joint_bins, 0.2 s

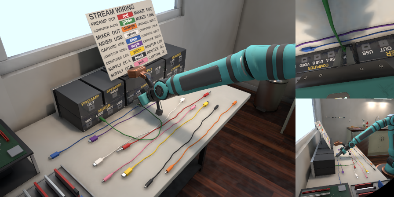R joints 0 11 114 10 5 -10, 867 -1 37, 77 1 -64, -1 100 1, 11. Camera 201 656 677, 56 -62 -56, -74 -67 0

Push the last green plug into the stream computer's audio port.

129 129 127 148 129 107 0
